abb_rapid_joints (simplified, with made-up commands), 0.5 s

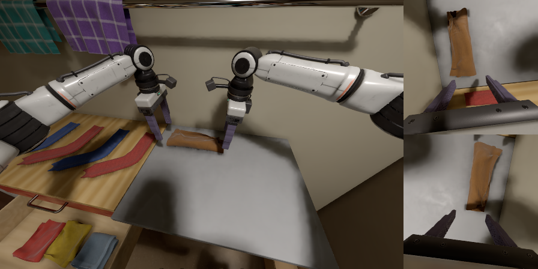R joints 98 24 -90 81 96 -89 -23, 532 -94 847, 4 7 -100, 98 -19 3, 90. L joints 88 25 -74 68 85 -99 -58, 578 155 847, 3 -7 -100, -98 18 -4, 91. Torso joints 220. Base. Head 0 42. Camera 153 0 1196, 74 0 -67, 0 -100 0
T_ROB_R: MoveAbsJ [97.7,24.2,-90.5,80.5,96.4,-89.2,-22.9], v10, fine, tool0;
T_ROB_R: g_MoveTo 89.7;
T_ROB_L: MoveAbsJ [88.1,24.7,-74.3,67.7,84.6,-99.2,-58.1], v10, fine, tool0;
T_ROB_L: g_MoveTo 90.9;
Set_torso [220.1];
Set_base [0.0,0.0,0.0];
Set_head [0.1,42.0];

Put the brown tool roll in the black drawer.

T_ROB_R: MoveAbsJ [94.1,18.4,-91.9,70.9,94.6,-88.5,-26.8], v100, fine, tool0;
T_ROB_R: g_MoveTo 84.2;
T_ROB_L: MoveAbsJ [86.2,17.9,-76.3,57.3,82.2,-97.1,-62.0], v100, fine, tool0;
T_ROB_L: g_MoveTo 86.9;
Set_base [-0.2,0.0,0.0];
Set_head [0.2,42.1];
